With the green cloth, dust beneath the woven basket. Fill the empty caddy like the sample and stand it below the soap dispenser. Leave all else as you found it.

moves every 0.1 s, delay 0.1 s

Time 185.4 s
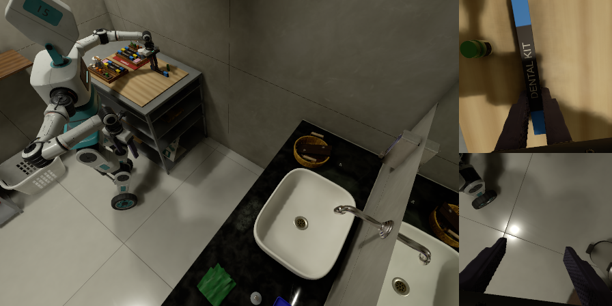C552 R371746434500600500592500462087e310693392 L347789680500600500442500419018e276712656

hold
hold
L500500500500500500496
L500500500500500500509
hold
hold
L500500500500500500490
L500500500500500500509
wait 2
L500491500500500500508
L498482499500498500500
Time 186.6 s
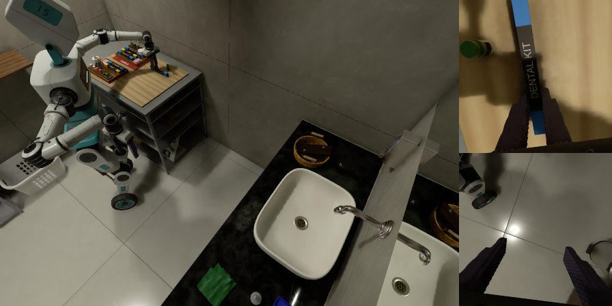C552 R371746434500600500592500462087e310693392 L347789680500600500442500419018e276712656

L490472498500489500500
L482466496499480500500
L474472494499472499500
L470484492499467499500
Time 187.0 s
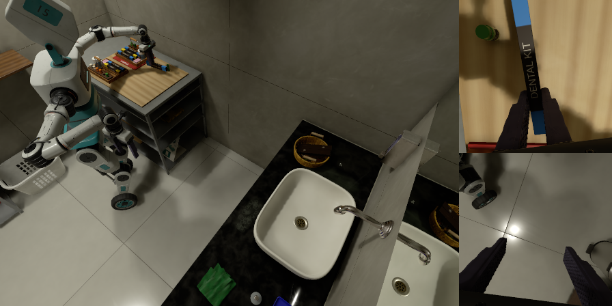C552 R371746434500600500592500461087e310693392 L342776678501600500460501408018e271708658

L468494492499465499500
L468497493499465499500
L468499493499465499500
L468500493500464499500
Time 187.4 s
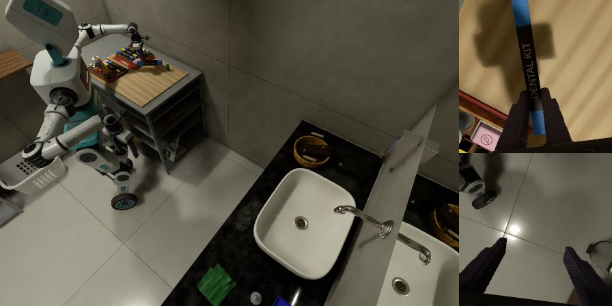C552 R371746434500600500592500462087e310693392 L328773675503600501512500401018e254705660

L468501493500464500500
L469500493500465500500
L469500493500465499500
L468500493500464499500
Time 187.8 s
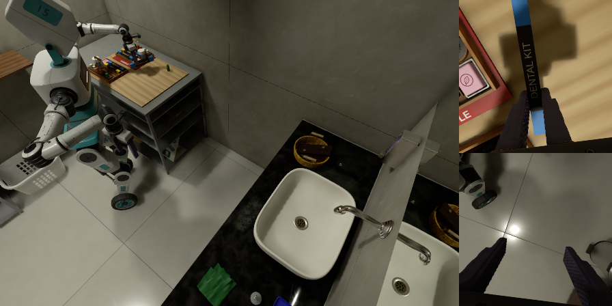C552 R371746434500600500592500462087e310693392 L314773672503600503561501421018e240701658

L467500493500464500500
L468500493501465500500
L468500493501465500500e472491488
L467500494501465500500
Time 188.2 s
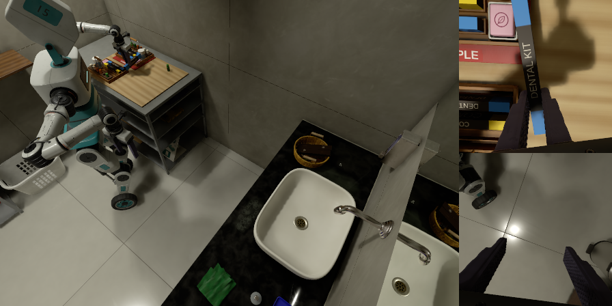C552 R371746434500600500592500462087e310693392 L299773669502600506593501464018e226696653

L468499494501465500500
L467500493500465500500
L467500492500464500500
L467501492501464500500e479492483
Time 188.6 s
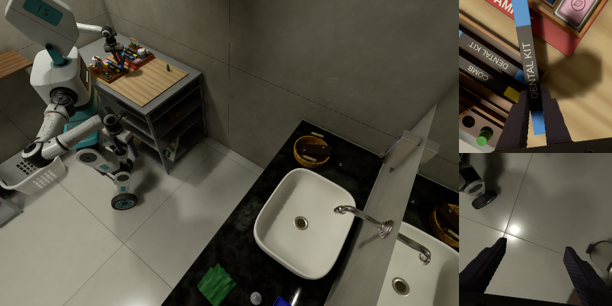C552 R371746434500600500592500462087e310693392 L285773666499600507598500517018e215691647

L467501493501465501500e480494483
L468502493500465501500e481494483
L469507493500467501500
L472511493501471501500
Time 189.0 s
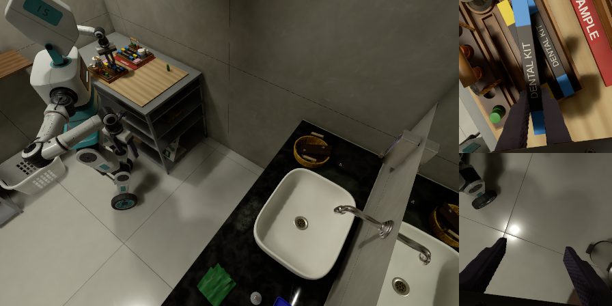C552 R371746434500600500592500462087e310693392 L271774663495600506576500566018e205688639

L483515496501481501500
L494516499500493500500
L499510500
L500503500500500500500
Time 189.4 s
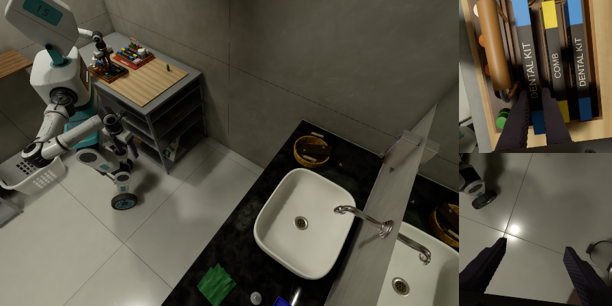C552 R371746434500600500592500462087e310693392 L264781661493600505559500581018e203686636

L500500500
hold
hold
L500504500
L501507500
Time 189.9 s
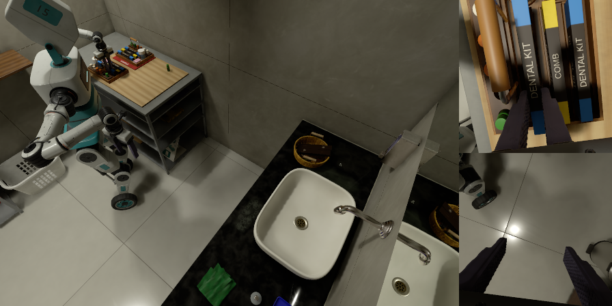C552 R371746434500600500592500462087e310693392 L264781661493600505558500581018e203686636

L501508500
L500507500
L501507499
L503506498500500499500
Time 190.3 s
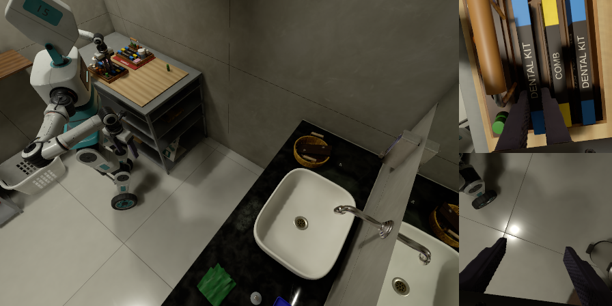C552 R371746434500600500592500462087e310693392 L264784661493600505559500581018e204686637

L502505499499500498500
L500504500497500496500
L499504501497500495500
L498504501497500495500
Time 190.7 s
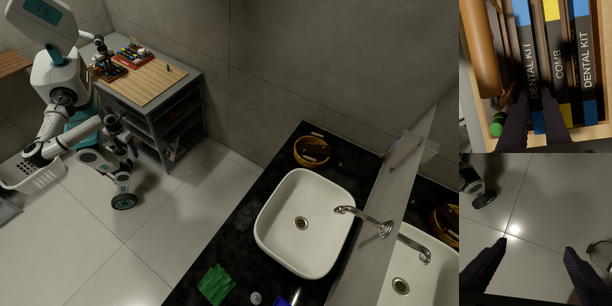C552 R371746434500600500592500462087e310693392 L265786661496600503559500581018e204686637

hold
hold
hold
L500500500500500500510
hold
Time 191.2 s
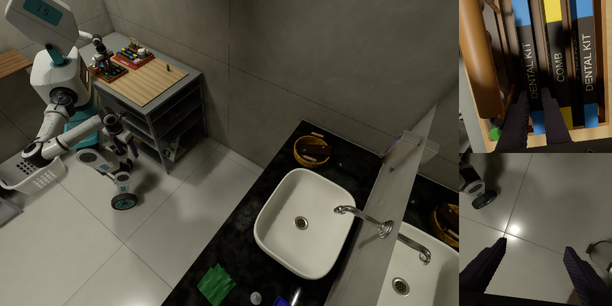C552 R371746434500600500592500462087e310693392 L265787661500600501558499581018e202686636

hold
hold
hold
hold
L500492500
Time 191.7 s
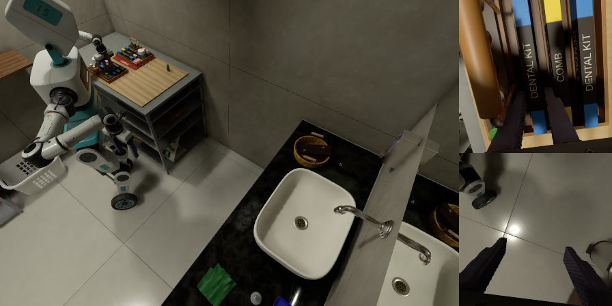C552 R371746434500600500592500462087e310693392 L265787661501600501558499581028e202686636

L501481500e495501494
L507465500499499500500e494501494
L515455502499498500500e500500500
L531460506499496499500e514504515
